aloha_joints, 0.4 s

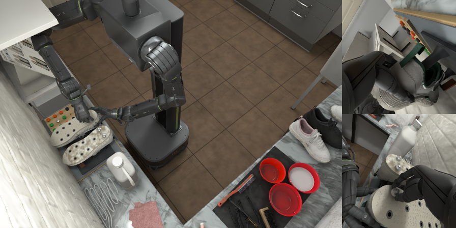R joints 83 29 -121 108 57 -25 26, 396 2 186, -6 0 -100, 30 95 -2, 1, tips 3 29 105, 23 46 105, 6 38 58, -9 35 52, -18 34 47. L joints -16 5 -32 82 -16 28 -83, 390 -29 125, 100 -4 7, 4 100 0, 66, tips 13 7 104, 17 -70 106, 3 -74 106, -10 -75 102, -23 -74 92. Torso joints 862. Base. Camera 463 710 1271, -32 -37 -87, -76 65 0
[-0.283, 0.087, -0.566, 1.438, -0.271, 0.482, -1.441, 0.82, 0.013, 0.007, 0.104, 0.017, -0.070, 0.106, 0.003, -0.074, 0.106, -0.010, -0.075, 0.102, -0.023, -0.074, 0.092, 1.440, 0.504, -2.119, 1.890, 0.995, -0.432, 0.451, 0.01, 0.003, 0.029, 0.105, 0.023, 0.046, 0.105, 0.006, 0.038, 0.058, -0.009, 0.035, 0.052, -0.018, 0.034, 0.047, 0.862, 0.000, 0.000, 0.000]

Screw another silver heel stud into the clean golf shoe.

[-0.282, 0.085, -0.565, 1.439, -0.272, 0.480, -1.444, 0.63, 0.009, -0.026, 0.106, 0.018, -0.050, 0.102, 0.003, -0.059, 0.103, -0.009, -0.070, 0.102, -0.023, -0.074, 0.092, 1.440, 0.504, -2.119, 1.890, 0.995, -0.432, 0.452, 0.01, 0.015, 0.038, 0.103, 0.018, 0.037, 0.102, 0.006, 0.038, 0.058, -0.009, 0.035, 0.052, -0.018, 0.034, 0.047, 0.862, 0.000, 0.000, 0.000]
